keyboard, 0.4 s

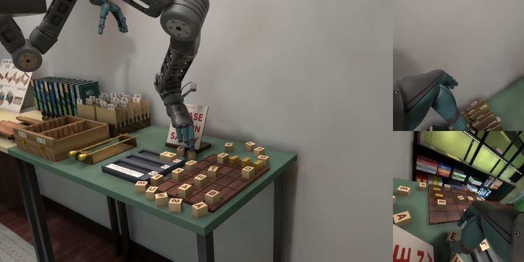R -43 385 1051, 12 99 3, 23 0 -97, 23, tips 15 20 124, 15 74 125, 7 43 74, -10 40 66. L -320 24 1380, 0 100 0, -63 0 -78, 96, tips 15 12 123, 21 -106 124, 4 -106 125, -13 -107 122. Camera 1235, -2 31 95, 100 6 0

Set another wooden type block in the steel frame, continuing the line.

R> d2 f18 q1 x5 thumb 0 5 0 index 0 -5 0
